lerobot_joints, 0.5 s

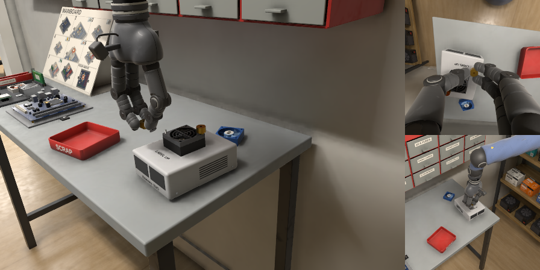R joints -29 121 23 119 -68 18 67, 606 -504 893, 1 0 -100, 35 94 0, 5, tips 0 -16 177, 15 12 178, -15 11 178. Torso joints 537. Base. Camera 96 -845 1140, 83 36 -43, 38 -92 -5
{"j1.pos": -29.2, "j2.pos": 121.1, "j3.pos": 23.1, "j4.pos": 119.3, "j5.pos": -67.7, "j6.pos": 18.0, "j7.pos": 67.4, "grip.pos": 3, "thumb_x.pos": 0.0, "thumb_y.pos": -15.9, "thumb_z.pos": 176.8, "index_x.pos": 15.2, "index_y.pos": 12.4, "index_z.pos": 178.2, "middle_x.pos": -15.2, "middle_y.pos": 10.8, "middle_z.pos": 177.7, "t1.pos": 537.4, "forward.pos": 0.0, "left.pos": 0.0, "turn_left.pos": 0.0}

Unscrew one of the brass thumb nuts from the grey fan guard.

{"j1.pos": -33.7, "j2.pos": 119.6, "j3.pos": 23.3, "j4.pos": 119.8, "j5.pos": -65.1, "j6.pos": 13.8, "j7.pos": 76.1, "grip.pos": 0, "thumb_x.pos": 0.0, "thumb_y.pos": -10.5, "thumb_z.pos": 174.6, "index_x.pos": 15.2, "index_y.pos": 8.0, "index_z.pos": 176.4, "middle_x.pos": -15.2, "middle_y.pos": 7.0, "middle_z.pos": 176.4, "t1.pos": 537.8, "forward.pos": 0.0, "left.pos": -0.1, "turn_left.pos": 0.0}
